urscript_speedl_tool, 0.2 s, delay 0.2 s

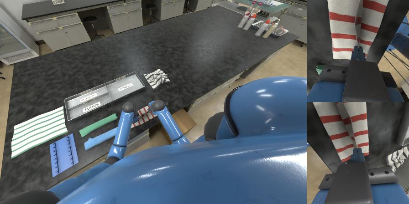R -16 755 384, -21 91 36, -47 -42 78, 2. L -148 781 292, 0 100 0, 51 0 -86, 2. Base. Head -21 59. Camera 1590, 0 86 51, 100 0 0

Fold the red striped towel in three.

speedl(in_tool([0.003, -0.026, 0.008, -0.03, 0.01, 0.00]), a=5) # right
rq_move(255) # right
speedl(in_tool([0.000, 0.012, -0.011, 0.40, 0.02, 0.00]), a=5) # left
rq_move(242) # left
set_base([0.000, 0.000, 0.00])
set_head([0.00, 0.00])
